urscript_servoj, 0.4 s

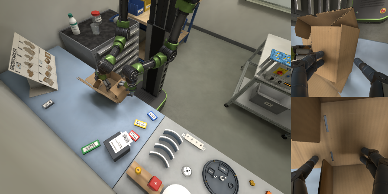R joints -23 10 79 -39 -98 -70, 520 -109 869, 11 2 -99, -6 100 2, 102, tips 0 -60 145, 12 59 146, -12 57 147. L joints -11 3 98 -6 -102 -77, 477 81 921, 3 -55 -83, -5 83 -55, 71, tips 0 44 146, 12 -44 147, -12 -44 147. Torso joints 751. Base. Camera 895 521 1711, -49 -29 -82, -59 80 7
servoj([-0.4083, 0.1829, 1.3843, -0.6780, -1.7058, -1.2256]) # right
rq_move(50) # right
set_thumb([0.000, -0.060, 0.145]) # right
set_index([0.012, 0.059, 0.146]) # right
set_middle([-0.012, 0.057, 0.147]) # right
servoj([-0.1906, 0.0531, 1.7045, -0.1111, -1.7851, -1.3501]) # left
rq_move(111) # left
set_thumb([0.000, 0.044, 0.146]) # left
set_index([0.012, -0.044, 0.147]) # left
set_middle([-0.012, -0.044, 0.147]) # left
set_torso([0.751])
set_base([0.000, 0.000, 0.0000])

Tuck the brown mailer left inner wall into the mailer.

servoj([-0.4072, 0.1764, 1.3687, -0.6713, -1.6937, -1.2182]) # right
rq_move(55) # right
set_thumb([0.000, -0.059, 0.146]) # right
set_index([0.012, 0.057, 0.147]) # right
set_middle([-0.012, 0.057, 0.146]) # right
servoj([-0.0841, 0.0161, 1.7399, 0.0550, -1.7514, -1.3986]) # left
rq_move(115) # left
set_index([0.012, -0.041, 0.147]) # left
set_middle([-0.012, -0.041, 0.147]) # left
set_torso([0.750])
set_base([0.000, 0.000, -0.0005])
